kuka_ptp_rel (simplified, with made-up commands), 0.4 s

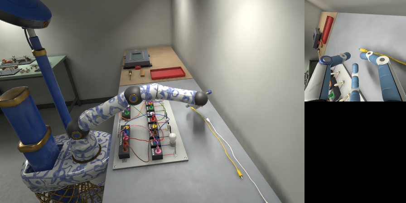R joints -5 58 -14 47 68 79 78, 716 194 89, 12 80 -58, -6 -58 -81, 28, tips 0 -22 146, 19 11 147, -19 11 146. Torso joints 432. Base. Camera 413 -753 702, 4 85 -52, 99 -9 -7

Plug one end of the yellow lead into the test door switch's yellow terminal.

PTP_REL {A1 0.12, A2 1.83, A3 1.32, A4 1.77, A5 1.50, A6 -2.95, A7 -1.55}
GRIP(28.1)
